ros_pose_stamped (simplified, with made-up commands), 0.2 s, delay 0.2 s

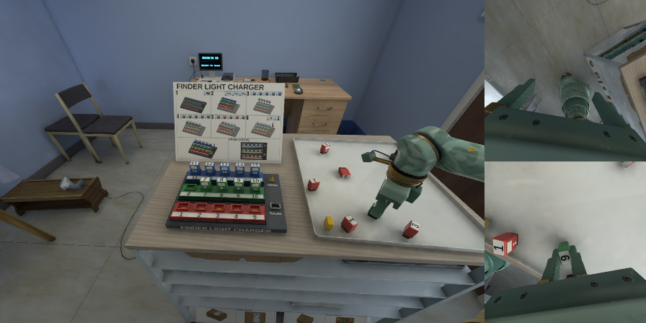R 332 -502 37, 1 1 -100, 43 -90 0, 19. L 379 377 231, 0 0 -100, 34 -94 0, 110. Base. Head -21 39. Camera 170 -31 467, 73 -28 -62, -36 -93 0
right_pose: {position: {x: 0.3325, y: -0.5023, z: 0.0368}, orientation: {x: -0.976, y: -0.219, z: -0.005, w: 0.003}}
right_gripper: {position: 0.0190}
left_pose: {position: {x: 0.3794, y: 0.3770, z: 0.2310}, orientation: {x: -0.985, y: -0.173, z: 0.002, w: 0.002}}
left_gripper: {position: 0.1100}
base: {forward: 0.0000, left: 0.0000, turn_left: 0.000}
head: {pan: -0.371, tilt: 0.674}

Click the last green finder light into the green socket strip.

right_pose: {position: {x: 0.3345, y: -0.4977, z: 0.0543}, orientation: {x: -0.976, y: -0.220, z: -0.005, w: 0.003}}
right_gripper: {position: 0.0004}
left_pose: {position: {x: 0.3796, y: 0.3771, z: 0.2313}, orientation: {x: -0.985, y: -0.173, z: 0.002, w: 0.002}}
base: {forward: 0.0000, left: 0.0001, turn_left: 0.000}
